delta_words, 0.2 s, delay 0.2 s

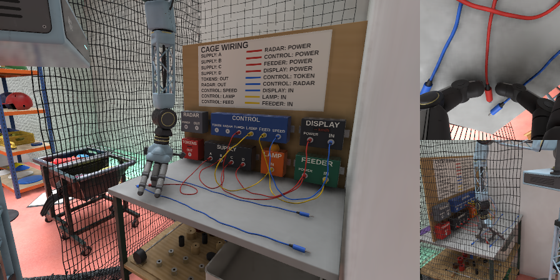R -221 381 859, -14 99 -7, 0 -7 -100, 16, tips 0 -21 158, 30 125 157, 0 19 160, -30 124 157. Base. Camera 390, 0 22 98, 100 0 0

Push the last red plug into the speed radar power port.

R right 1 down 7 tipaway 0 close 2t500502500i500500500m500498500r500500500 B500500500
